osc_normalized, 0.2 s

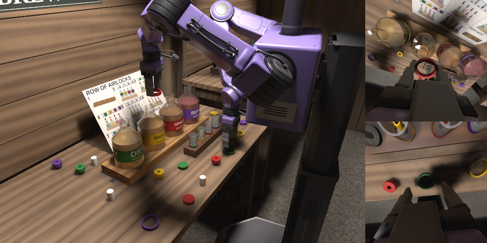R 228 -61 63, 0 0 -100, -9 -100 0, 78. L 514 56 284, 0 0 -100, 4 -100 0, 54. Base. Camera -14 917 671, 38 -80 -46, -91 -42 -1

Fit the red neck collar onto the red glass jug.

[0.000, 0.000, 0.000, 0.000, 0.000, 0.000, -0.66, -0.015, -0.283, -0.025, 0.000, 0.000, 0.000, 0.06, 0.000, 0.000, 0.000]
